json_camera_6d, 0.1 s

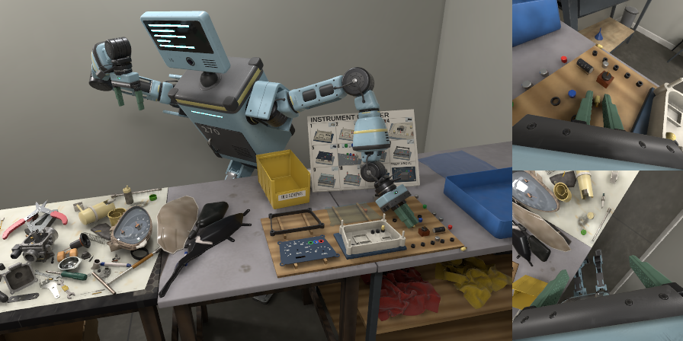R -475 -250 1468, 7 89 45, -81 -22 55, 110. L 511 171 1272, 52 80 -28, -79 33 -52, 19. Base. Camera 792, -7 -89 -46
{"right": {"position": [-0.475, -0.250, 1.468], "rotation": [-0.587, 0.405, -0.701, -0.806, -0.219, 0.550], "gripper": 0.110}, "left": {"position": [0.511, 0.171, 1.272], "rotation": [0.330, -0.496, -0.803, -0.786, 0.327, -0.525], "gripper": 0.019}, "base": [0.000, 0.000, 0.000]}

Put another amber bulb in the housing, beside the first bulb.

{"right": {"position": [-0.475, -0.250, 1.468], "rotation": [-0.587, 0.405, -0.701, -0.806, -0.219, 0.549], "gripper": 0.110}, "left": {"position": [0.511, 0.172, 1.273], "rotation": [0.330, -0.496, -0.803, -0.786, 0.327, -0.525], "gripper": 0.019}, "base": [0.000, 0.000, 0.000]}
